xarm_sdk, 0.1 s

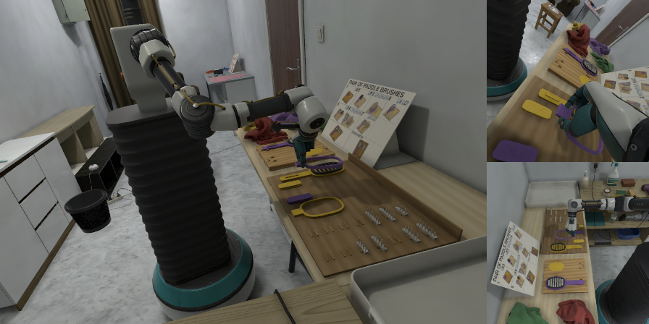R 389 -462 102, 1 -1 -100, 29 96 0, 12, tips 16 29 124, 15 66 125, 7 45 63, -10 43 56, -22 42 51. Base. Camera -50 -1197 525, 27 86 -42, 92 -36 -14
arm.set_servo_cartesian([388.6, -461.9, 101.9, -179.7, 0.8, 163.0])
arm.set_gripper_position(106)
arm.move_thumb(16.2, 28.5, 123.7)
arm.move_index(15.4, 66.0, 125.1)
arm.move_middle(6.7, 45.0, 62.6)
arm.move_ring(-9.7, 42.9, 56.0)
arm.move_little(-21.7, 41.5, 51.2)
base.move(0.0, 0.0, 0.0)

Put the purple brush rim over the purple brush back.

arm.set_servo_cartesian([410.9, -400.1, 102.3, -180.1, 1.1, 163.9])
arm.set_gripper_position(0)
arm.move_thumb(17.0, 43.7, 119.0)
arm.move_index(17.1, 50.5, 120.5)
arm.move_middle(6.7, 45.0, 62.5)
arm.move_ring(-9.8, 43.1, 55.8)
arm.move_little(-21.4, 41.5, 51.2)
base.move(0.0, -0.1, 0.0)
